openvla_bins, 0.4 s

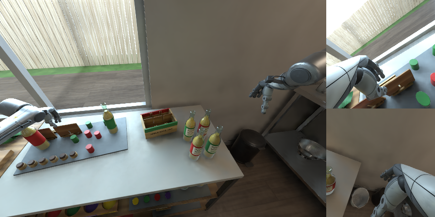R 439 -28 581, 0 76 64, 22 -63 75, 104, tips 9 -10 133, 25 112 135, 7 113 135, -11 113 131. L -641 87 747, 0 76 65, 26 63 -73, 24, tips 15 -31 134, 26 -70 135, 7 -70 135, -11 -44 72. Base. Camera 1487, 0 -76 -65

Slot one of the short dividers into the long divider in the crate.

128 128 128 128 128 128 255 128 128 128 128 128 128 128 128 128 128 128 128 128 147 144 128 128 128 58 128 128 128 128 128 128 128 128 128 128 128 128 128 128 128
